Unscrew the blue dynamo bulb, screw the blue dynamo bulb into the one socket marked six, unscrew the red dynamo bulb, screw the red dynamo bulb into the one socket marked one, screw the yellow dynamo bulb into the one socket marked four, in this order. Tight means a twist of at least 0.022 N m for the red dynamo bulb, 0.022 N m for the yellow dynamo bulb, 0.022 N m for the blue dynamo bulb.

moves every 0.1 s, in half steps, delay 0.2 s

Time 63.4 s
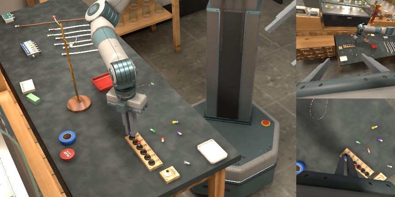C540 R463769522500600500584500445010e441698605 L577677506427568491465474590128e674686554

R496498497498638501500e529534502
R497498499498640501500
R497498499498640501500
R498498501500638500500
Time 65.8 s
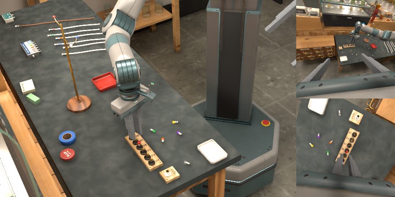C540 R469763512500600500430500429021e456704598 L577677505427568491465474590128e674686554

R501528497
hold
R499508503
hold
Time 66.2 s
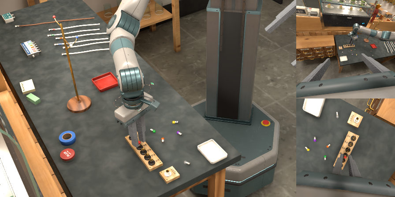C540 R470768509500600500430500429021e460704594 L577677506427568491465474590128e674686554

hold
hold
R499498503500500500497
hold
hold
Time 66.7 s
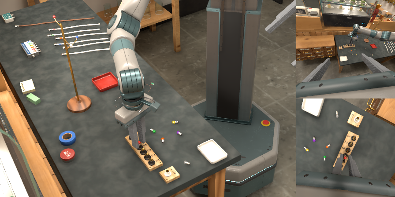C540 R470769509500600500430500429021e460704594 L577677506427568491465474590128e674686554

R499496503500500500497
hold
R499496503500500500497
R499498503
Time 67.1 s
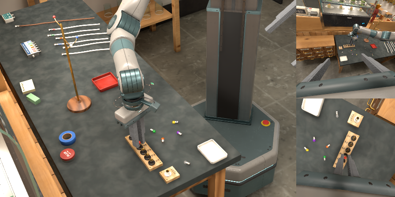C540 R470769509500600500430500429015e460704594 L577677505427568491465474590128e674686554

R498498501500500500497
hold
hold
R498498501499492498500
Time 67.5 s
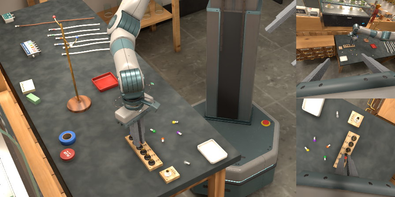C540 R470768510500600501430500429010e460704594 L577677506427568491465474590128e674686554

R498498501497454499497
R498498501497410499507
R498498501498378501500
R498498501500364500500e487476489
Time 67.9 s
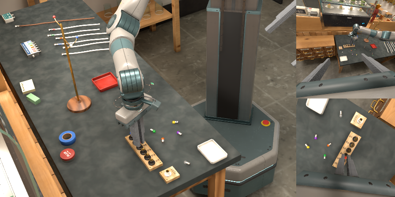C540 R470768510501600500441501419010e460704594 L577677506427568491465474590128e674686554

R497498499500360500500
R497498499500360500500
R497498499497360499500
R497498499497360499500
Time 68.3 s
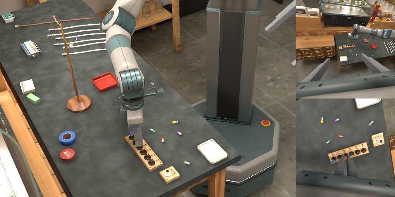C540 R470768510500600501517501401010e456700593 L577677506427568491465474590128e674686554

R497498499497360499500
R497498499498360501500
R497498499497360499500
R497498499497360499500
